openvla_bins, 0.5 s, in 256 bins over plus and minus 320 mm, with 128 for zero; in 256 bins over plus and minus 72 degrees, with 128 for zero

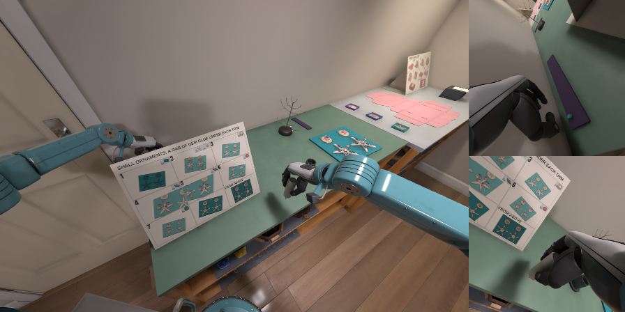R 188 107 530, -8 70 71, -34 -69 64, 21, tips 15 27 124, 21 63 125, 4 63 125. L -378 -6 714, -19 53 83, -76 46 -47, 12, tips 17 -28 106, 18 -66 108, 7 -44 74. Base. Head 10 44. Camera 569, 0 -72 -70

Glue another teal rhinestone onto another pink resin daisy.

128 128 128 128 128 128 16 128 128 128 128 128 128 128 128 128 124 139 139 128 127 127 33 128 128 128 128 128 128 128 128 128 128 128 128 128 128
